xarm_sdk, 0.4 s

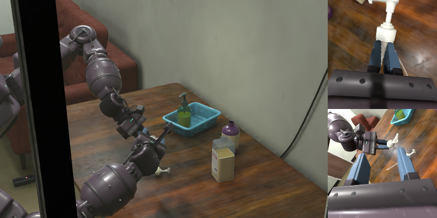R 771 168 259, -22 97 -14, 86 12 -50, 52. L 685 346 149, 74 -1 -68, -35 -86 -37, 9. Camera 1289 -1254 1115, -28 85 -44, 95 31 -1
right.set_servo_cartesian([771.3, 168.2, 259.2, -105.3, -58.9, 25.7])
right.set_gripper_position(473)
left.set_servo_cartesian([685.5, 346.5, 148.6, -151.5, -39.7, -41.0])
left.set_gripper_position(84)

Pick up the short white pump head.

right.set_servo_cartesian([771.3, 168.2, 259.3, -105.3, -58.9, 25.8])
left.set_servo_cartesian([702.4, 327.9, 179.5, -133.6, -37.3, -63.8])
left.set_gripper_position(0)
